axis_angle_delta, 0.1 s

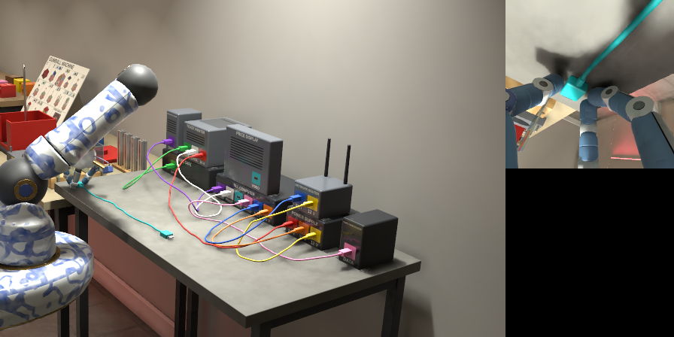R 351 407 17, -2 48 -87, -100 -7 -2, 18, tips 0 -38 146, 6 3 146, -7 2 145. Base. Camera -424 -1419 653, 59 75 -28, 80 -60 6

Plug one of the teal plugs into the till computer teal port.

position: 0.0 0.0 -0.4; gripper: 1.5; thumb: 0.0 -0.1 0.0; index: -0.3 -0.1 -0.1; middle: 0.4 -0.1 -0.1
base: 0.0 0.0 0.0
